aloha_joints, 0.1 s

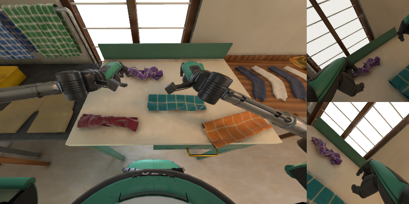R joints 45 54 -53 139 8 -81 62, 477 -132 974, 43 -4 -90, 90 9 43, 17, tips 15 25 124, 15 70 125, 7 43 74, -10 41 66, -21 39 59. L joints 97 73 -105 138 18 -45 88, 475 121 973, 36 -28 -89, -89 18 -42, 17, tips 15 -24 124, 15 -69 125, 6 -44 74, -10 -40 66, -21 -39 60. Torso joints 250. Base. Head 0 48. Camera 128 0 1292, 58 0 -82, 0 -100 0
[1.689, 1.267, -1.825, 2.406, 0.313, -0.792, 1.536, 0.18, 0.015, -0.024, 0.124, 0.015, -0.069, 0.125, 0.006, -0.044, 0.074, -0.010, -0.040, 0.066, -0.021, -0.039, 0.060, 0.786, 0.944, -0.917, 2.429, 0.132, -1.408, 1.086, 0.17, 0.015, 0.025, 0.124, 0.015, 0.070, 0.125, 0.007, 0.043, 0.074, -0.010, 0.041, 0.066, -0.021, 0.039, 0.059, 0.250, 0.000, 0.000, 0.000, 0.001, 0.839]

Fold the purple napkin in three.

[1.743, 1.302, -1.847, 2.314, 0.493, -0.638, 1.330, 0.17, 0.015, -0.024, 0.124, 0.014, -0.069, 0.125, 0.006, -0.044, 0.074, -0.010, -0.040, 0.066, -0.021, -0.039, 0.059, 0.820, 0.928, -0.898, 2.347, 0.251, -1.266, 1.002, 0.18, 0.015, 0.024, 0.124, 0.015, 0.070, 0.125, 0.007, 0.044, 0.073, -0.010, 0.041, 0.066, -0.021, 0.039, 0.059, 0.250, 0.000, 0.000, 0.000, 0.001, 0.839]
